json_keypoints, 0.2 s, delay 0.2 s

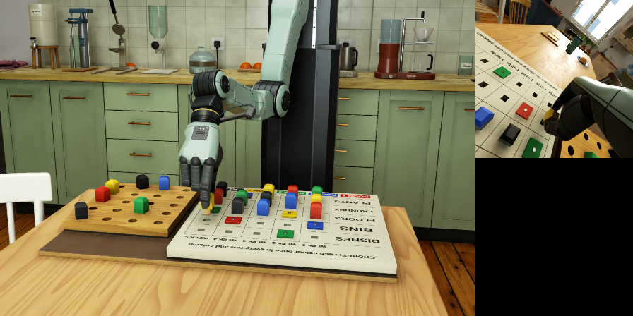R 693 -90 85, 1 0 -100, 100 6 1, 10, tips 19 36 149, 21 74 150, 8 54 76, -13 52 67. Camera 1775 248 463, -94 -23 -25, -24 97 1
{"arm": {"points": [692.3, -90.2, 205.3, 678.5, -90.8, 85.2, 708.0, -88.9, 85.4], "thumb": [19.4, 35.7, 148.8], "index": [20.9, 74.3, 150.2], "middle": [8.3, 54.4, 75.8], "ring": [-13.5, 52.2, 67.1]}}

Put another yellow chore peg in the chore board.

{"arm": {"points": [692.0, -91.6, 197.6, 683.3, -91.3, 77.5, 703.2, -90.1, 77.7], "thumb": [20.7, 51.4, 144.7], "index": [23.3, 59.5, 145.9], "middle": [8.2, 53.6, 76.4]}}
